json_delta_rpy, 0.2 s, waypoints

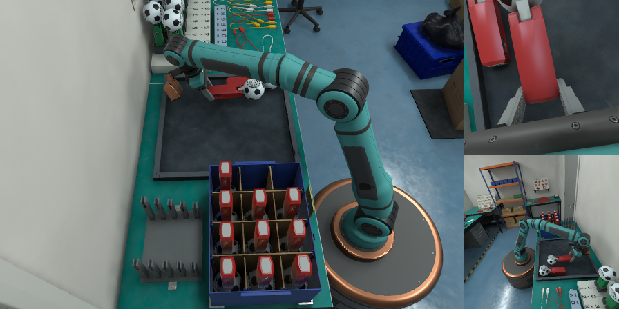R 718 -364 71, -42 -4 -91, -11 99 0, 48. Base. Camera 596 547 1014, 2 -55 -83, -100 -4 0

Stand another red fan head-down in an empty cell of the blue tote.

{"arm": {"position": {"x": -10.4, "y": 38.6, "z": 63.3}, "rotation": {"roll": 1.3, "pitch": -7.9, "yaw": 0.9}, "grip": 0.35}}
